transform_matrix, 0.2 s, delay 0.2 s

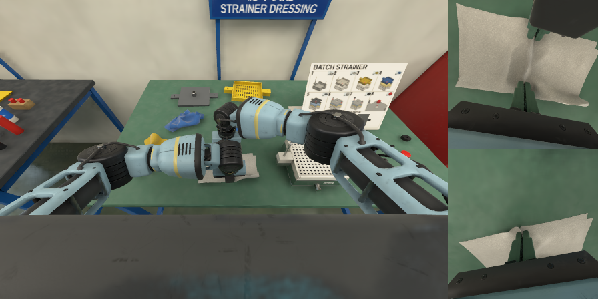R 514 -10 15, -16 -1 -99, 5 -100 0, 2. L 413 -17 15, 18 0 -98, 6 -100 1, 2. Base. Head 0 54. Camera 147 0 573, 58 0 -81, 0 -100 0
right matrix: 0.986 0.046 -0.159 0.514 0.046 -0.999 -0.005 -0.010 -0.160 -0.002 -0.987 0.015; gripper: 0.002
left matrix: 0.983 0.055 0.177 0.413 0.056 -0.998 -0.002 -0.017 0.176 0.012 -0.984 0.015; gripper: 0.002
base: 0.000 0.000 0.000
head: -0.001 0.951

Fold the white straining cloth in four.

right matrix: 0.985 0.046 -0.164 0.513 0.046 -0.999 -0.008 -0.011 -0.164 0.001 -0.986 0.011
left matrix: 0.983 0.055 0.175 0.413 0.056 -0.998 -0.001 -0.016 0.175 0.011 -0.985 0.011; gripper: 0.000
head: -0.003 0.950
